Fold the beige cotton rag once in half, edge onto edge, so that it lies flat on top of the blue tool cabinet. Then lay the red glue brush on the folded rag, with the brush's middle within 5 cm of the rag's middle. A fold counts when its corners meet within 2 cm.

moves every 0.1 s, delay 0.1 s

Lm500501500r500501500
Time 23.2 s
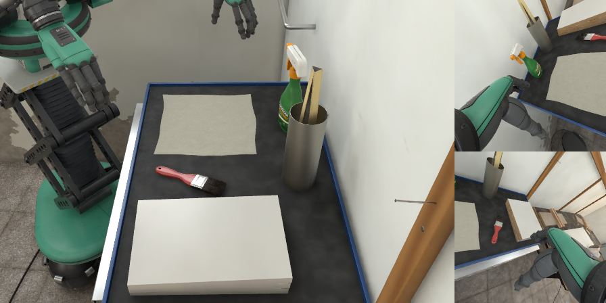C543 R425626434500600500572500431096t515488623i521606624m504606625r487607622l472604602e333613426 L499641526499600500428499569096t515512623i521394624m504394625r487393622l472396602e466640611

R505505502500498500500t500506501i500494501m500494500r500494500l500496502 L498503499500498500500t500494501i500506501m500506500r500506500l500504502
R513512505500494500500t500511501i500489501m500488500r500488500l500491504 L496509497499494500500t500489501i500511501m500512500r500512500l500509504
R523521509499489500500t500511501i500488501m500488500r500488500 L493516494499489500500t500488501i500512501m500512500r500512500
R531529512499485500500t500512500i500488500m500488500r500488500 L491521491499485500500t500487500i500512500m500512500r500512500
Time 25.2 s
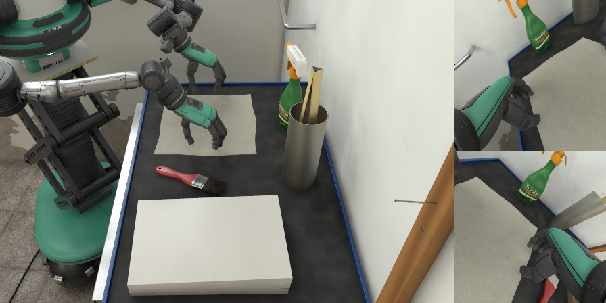C543 R482679455501600494600499502046t515517624i521577625m504577625r488578622l473580609e373635445 L481680510502600493400502498045t515483625i521423626m504423626r488422622l473420609e462662593

hold
R501504500 L500504499
R503509501 L500509498
R502512501 L499512498
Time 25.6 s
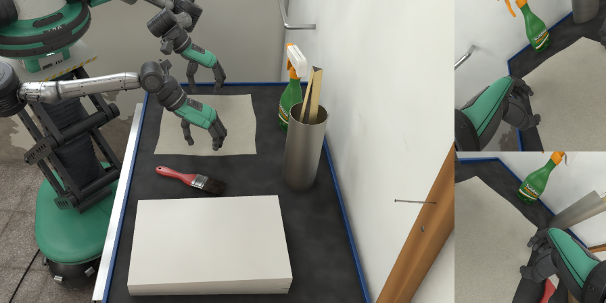C543 R482681455502600495600499502046t515516624i521577625m504577625r488578622l473580609e373635445 L481681510502600493400502498045t515484625i521423626m504423626r488422622l473420609e462663593

R501511500 L499511499
R500510500 L500510500
R500508500 L500508501
R499507500 L500506500
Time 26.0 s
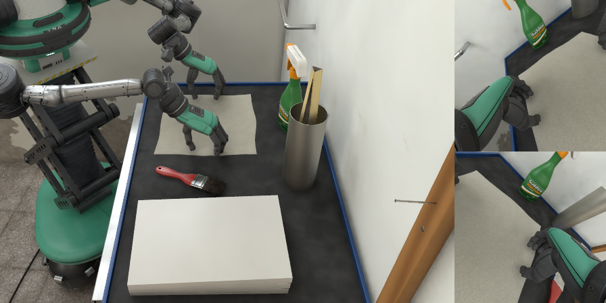C543 R483685455502600494600498502046t515516624i521577625m504577625r488578622l473580609e374637446 L481686510502600493400502498045t515483625i521423626m504423626r488422622l473420609e461664594

L500504500
hold
hold
R500504499t501503500i500497500m500497500r500496500l500498500 L500503500t500497500i500504500m500504500r500503500l500503500
R500502499t501504500i500496500m500496500r500495500l500496500 L500502500t500495500i500506500m500505500r500505500l500504500
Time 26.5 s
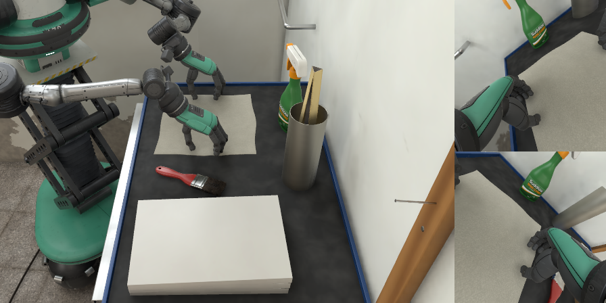C543 R482685455501600494600499502045t514517624i521577625m504577625r488578622l473580609e374637446 L481686510502600493400502498045t515483624i521423626m504423625r488422622l473420609e460664594

R501501499m500496500r500495500l500496500 Li500506500m500505500r500505500l500504500
Rt501504500i500496500m500496500r500495500l500496500 L500501500500500499500t500495500i500506500m500505500r500505500l500504500
Ri500496500m500496500r500495500l500496500 Lt500496500i500506500m500505500r500505500l500504500
R500501500500500499500t500503500i500496500m500496500r500495500l500496500 Lt500496500i500506500m500505500r500505500l500504500
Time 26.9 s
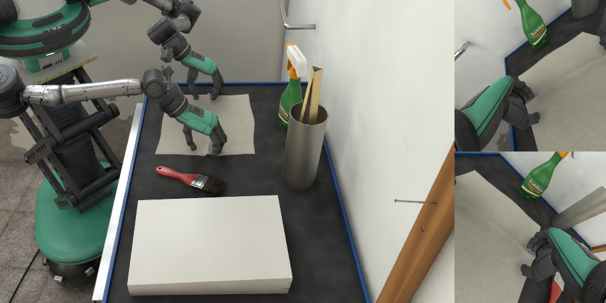C543 R483685455501600494600499502037t515520624i521573625m504572625r488571622l473575609e374637446 L481686510503600493400503498034t515479624i521431626m504429625r488429622l473426609e460664594

Rt500503500i500496500m500496500r500495500l500496500 Lt500496500i500506500m500505500r500505500l500505500
Rt500503500i500496500m500496500r500495500l500495500 L500502500501500499500t499495500i500506500m500505500r500505500l500505500
Rt500504500i500496500m500496500r500495500l500495500 Lt499495500i500506500m500505500r500505500l500505500
R500502500501500499500i500496500m500496500r500495500l500495500 L501502500500500499500t499495500i500507500m500505500r500505500l500505500
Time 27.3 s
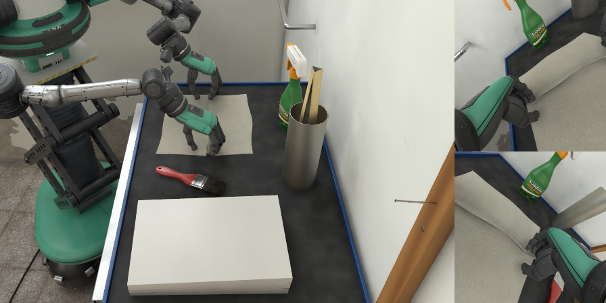C543 R482685455502600494600498502030t515523624i521568625m504567625r488565622l473570609e373637445 L481686510504600493400504498023t515475625i521438626m504436625r488435622l472432609e460664594

Rt500504500i500496500m500496500r500495500l500495500 L501502500t500495500i500507500m500505500r500505500l500505500
R500502500500500499500t501504500i500496500m500496500r500494500l500495500 L500502500500500499500t500495500i500507500m500505500r500505500l500505500
Rt501504500i500496500m500496500r500494500l500495500 Lt500495500i500507499m500505500r500505500l500505500
Rt501504500i500496500m500496500r500494500l500495500 Lt500494500i500507499m500505500r500505500l500506500
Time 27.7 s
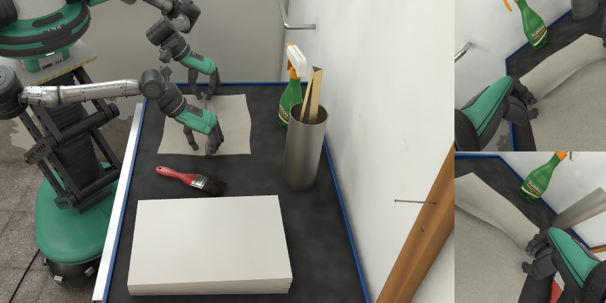C543 R482685455504600495600497502022t514526624i521563625m504562625r488558622l472563609e373637445 L481686510505600493400505498010t515469625i521446626m504442626r488441622l472438609e460664594

Rt501505500i500496500m500496500r500494500l500495500 Lt500494500i500506499m500505500r500505500l500506500
R501501499t501505500i500495500m500496500r500494500l500494500 L501501500t500494500i500504499m500505500r500505500l500506500
R501496499t501505500i500495500m500496500r500494500l500494500 L501496500t499494500m500505500r500506500l500506500
R500491499t500505500i500495500m500496500r500495499l500494500 L500491500t499493499m500506499r500506500l500506500
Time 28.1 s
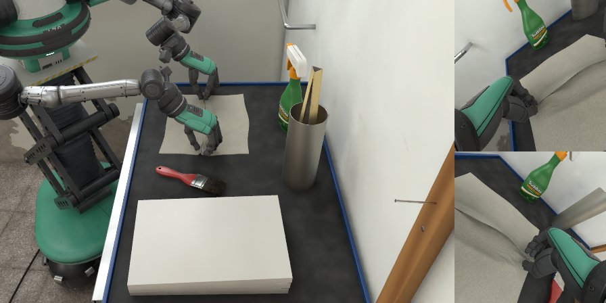C543 R482685455503600495600497502012t515530624i521558625m504557625r488551622l472557609e373637445 L481686510505600493400505498001t516465625i521451625m504447626r488447622l472445609e460664594

R500485500t500505500i500495500m500495500l500494500 L500485500t500491499m500505499r500505500l501505500
R499482500t500505500i500495500m500495500l500495500 L499483500t500491499e506493496
R500482501t500505500i500495499m500495500 L499483500t501491497i499504498m500501499e506493495
R500485500t500505500i500494499m500495500 L500485501t501485495i499508497m500503498
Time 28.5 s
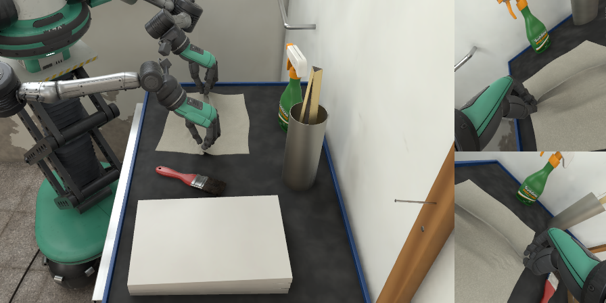C543 R482678455504600495600496502001t515536624i521552626m504551625r487547621l472550610e373635444 L481680510505600493400505498000t515462626i522450626m504451626r488453622l473451610e462663593

R500491500t500505500m500496500 L500491500t502481492i499512495m500505497
Rt500505500i500501500m500501500r500504500l500504500 Lt502481493
Rt500504499i500499500m500502500
Rt500504499
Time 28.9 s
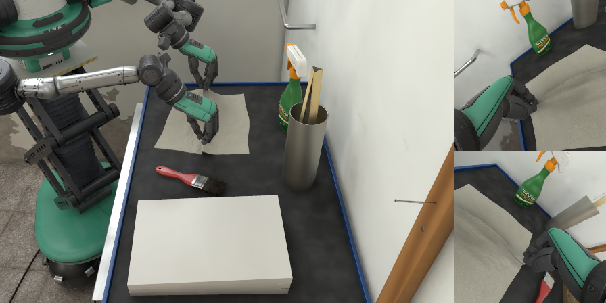C543 R483675455504600495600497502000t515539625i521549625m504549625r488549621l472551609e373633444 L481676510505600493400505498000t515460625i524450626m503451625r488453622l473451610e463662591

hold
Rt501504499
hold
Ri499498499
hold
Rt500504499
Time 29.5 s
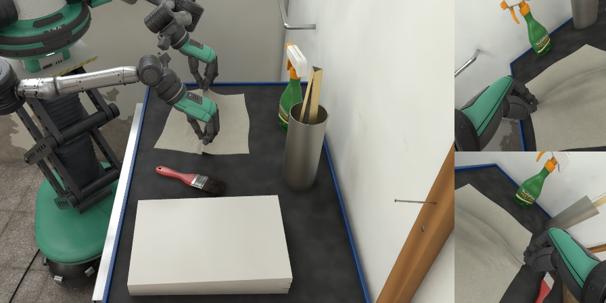C543 R482675455504600495600497502000t515540625i521551626m504550625r487551621l472553610e373633444 L481677510505600493400505498000t515460625i524450626m503451625r488453622l473451610e463662591

Ri500497499m500499499
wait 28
R499502502500503500500t501502499i500499499m500501500r500502501l500501500
R498503503500505500500t500494500i500507501m500509501r500509501l500507500
R497504502500505501500t500485500i500516501m500520502r500518501l500517500
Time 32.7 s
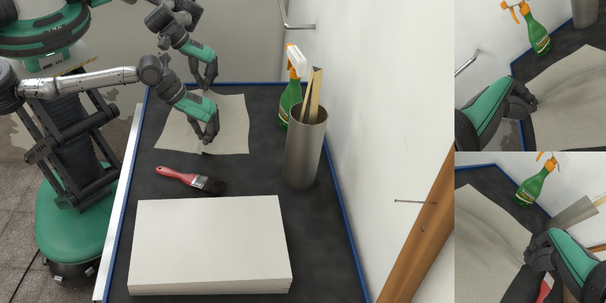C543 R482676455504600495600497500000t515541624i521551626m504550625r487551621l472553610e373633444 L481677510505600493400505498000t515460625i524450626m503451625r488453622l473451610e463662591

R497505502500505501500t500481500i499518500m500521500l499518500
R498506502500505501500i500515499r500509499l500513500
R498506502500505500500i500508499r500507499l501507499
R498505502500504500500
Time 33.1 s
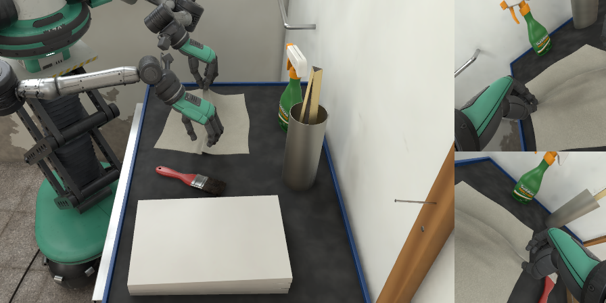C543 R481678456502600495600498492031t515524624i521569626m504571625r487568622l471571610e373634444 L481677510505600493400505498000t515460625i524450626m503451625r488453622l473451610e463662591

R498506502
R499507501500501501500l500501500
R500507500
R500506500500501500500
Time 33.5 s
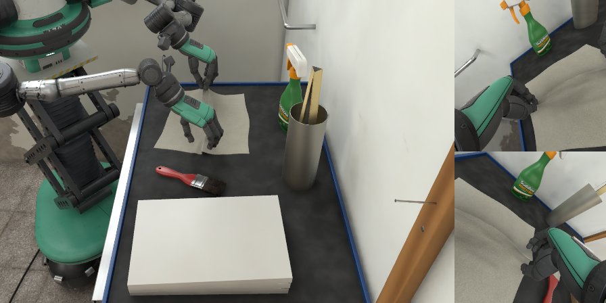C543 R481681457501600495599498488036t515521624i521572625m504573625r487573621l472574609e372635444 L481677510505600493400505498000t515460625i524450626m503451625r488453622l473451610e463662591

R499506501
R499506501
R500505500
R500505500
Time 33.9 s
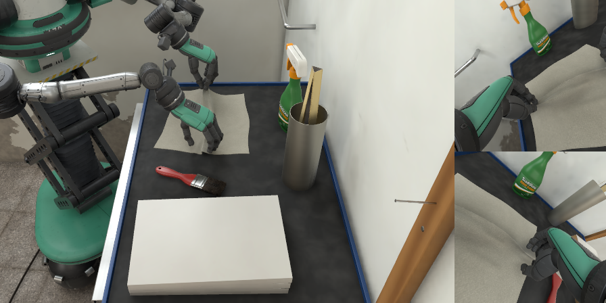C543 R481684457501600495599498488036t515521624i521572625m504573625r487573621l472575609e372636444 L481677510505600493400505498000t515460625i524450626m503451625r488453622l473451610e463662591

R500504500
R500502500
hold
hold
hold
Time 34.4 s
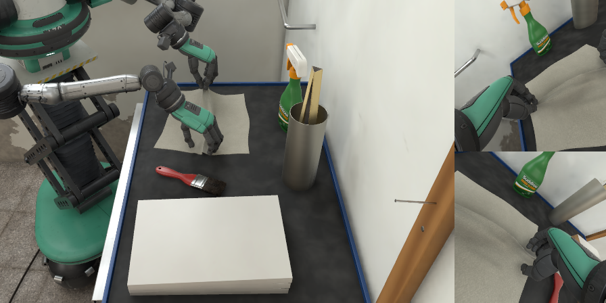C543 R481685457501600495599498488036t515521624i521572625m504573625r487573621l472575609e372636445 L481677510505600493400505498000t515460625i524450626m503451625r488453622l473451610e463662591

hold
R498502500t500505500i500495500m500495500r500495500l500495500
R497502500
R497502500i500495500l500495500
R497502500t501504500i500495500m500495500r500495500l500495500
R497502500500500499500t501504500i500495500l500495500
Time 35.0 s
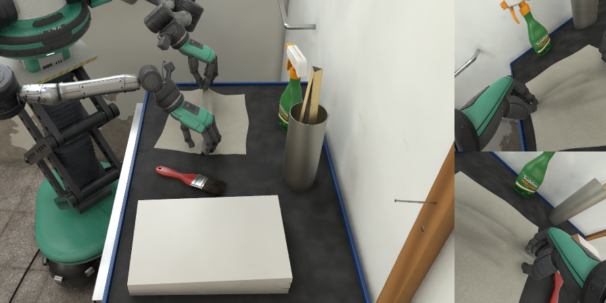C543 R480685457501600495599498488028t514525624i521567625m504568625r487568621l472570609e372637444 L481676510505600493400505498000t515460625i524450626m503451625r488453622l473451610e463662591

R497502500t501504500i500495500m500495500r500495500l500495500
R496502500t501504500i500495500m500495500r500495500l500495500
R496502500t501504500i500495500m500495500r500495500l500495500
R497502500t500504500i500494500m500495500r500495500l500495500
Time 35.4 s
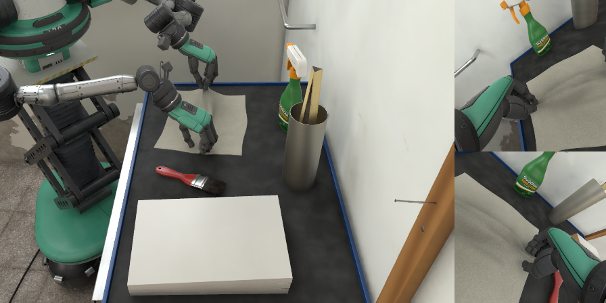C543 R479685457502600495599497488018t515529624i521562626m504563625r487563621l472564609e370637443 L481677510505600493400505498000t515460625i524450626m503451625r488453622l473451610e463662591

R497502500500500499500t500504500i500494500m500495500r500495500l500495500
R497502500t500504500i500494500m500495500r500495500l500495500
R496502500t501504500i500494499m500495500r500495500l501495500
R496502500t500504500i500494499m500495500r500495500l501495500
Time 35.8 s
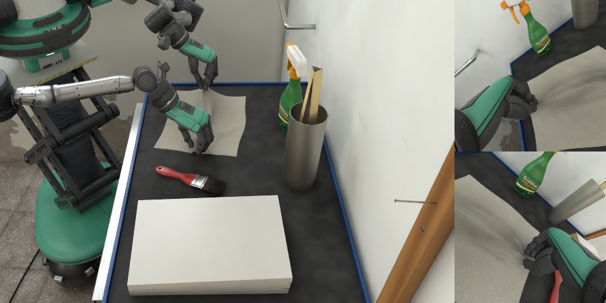C543 R478685457503600495599496488007t515533624i521555626m504556625r487556622l472558609e369637442 L481676510505600493400505498000t515460625i524450626m503451625r488453622l473451610e463662591

R497502500t500504500i500494499m500495500r500495500l500495500
Rt500504500m500495500r500495500l500495500
Rt500505500m500494500r500495500l500496500
R499497499500499501500t500502500i499497499m500499499
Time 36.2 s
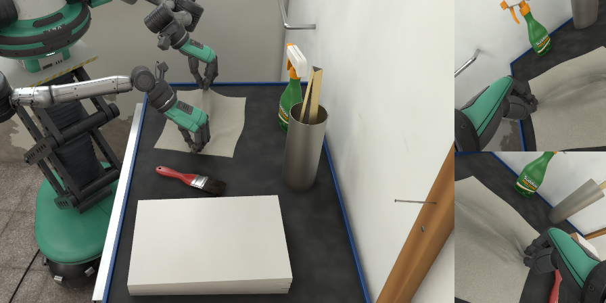C543 R477685457503600495599496488000t515537624i522551626m504551626r487550622l472551609e368637441 L481677510505600493400505498000t515460625i524450626m503451625r488453622l473451610e463662591

R499491499500497501500t501508498i499493498m500497498
R501485499500496500500t501515495i499490496m501495497
R501483499500496500500t502518494i499488496 L500499500500500499500
R501482499500496500500
